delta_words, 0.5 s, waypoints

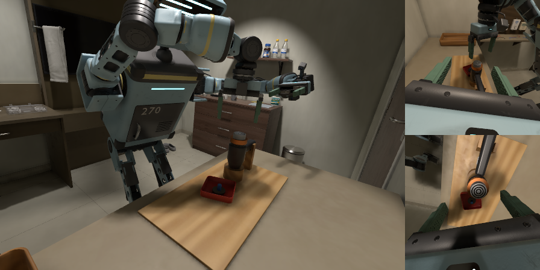R 130 141 635, 1 100 -1, 99 -1 -17, 110. L 311 61 747, -71 19 -68, -66 16 73, 84. Base. Camera 375, 3 32 95, 100 -9 0

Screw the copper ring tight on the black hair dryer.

R left 41 up 38 away 9 tipaway 0 L right 0 B500500500
